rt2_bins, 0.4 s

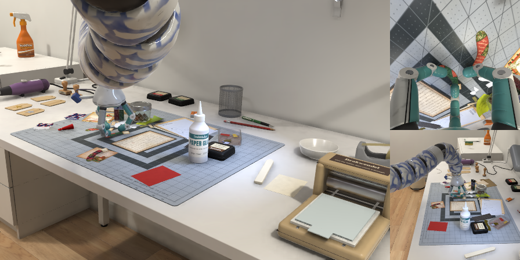R 640 406 8, 11 4 -99, 92 37 12, 33, tips 0 -24 133, 21 12 133, -21 12 133. Camera -127 -500 415, 75 58 -32, 62 -78 3

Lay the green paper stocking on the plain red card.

0 151 114 129 121 149 141 195 128 128 128 128 128 128 128 128 128
